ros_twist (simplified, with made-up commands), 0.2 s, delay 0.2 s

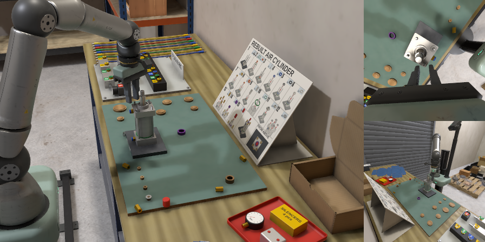R 417 276 1041, 0 0 -100, -81 -58 -1, 24. Base. Camera 244 -1004 1667, 23 84 -49, 96 -26 -1

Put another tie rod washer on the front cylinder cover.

twist: {linear: {x: -0.060, y: 0.082, z: 0.006}, angular: {x: 0.00, y: 0.00, z: 0.56}}
gripper: {position: 0.024}
cmd_vel: {linear: {x: 0.000, y: 0.000}, angular: {z: 0.00}}
